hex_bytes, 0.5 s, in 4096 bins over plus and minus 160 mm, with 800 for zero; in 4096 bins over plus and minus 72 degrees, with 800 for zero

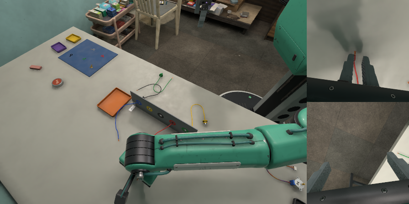R 200 364 715, 0 100 0, -3 0 -100, 110. L -58 560 94, -12 99 -4, -81 -8 58, 16. Camera 589, -1 82 57, 100 1 0

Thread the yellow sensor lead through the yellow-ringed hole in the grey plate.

80080080080080080000079A80B7018057F87ECAC5
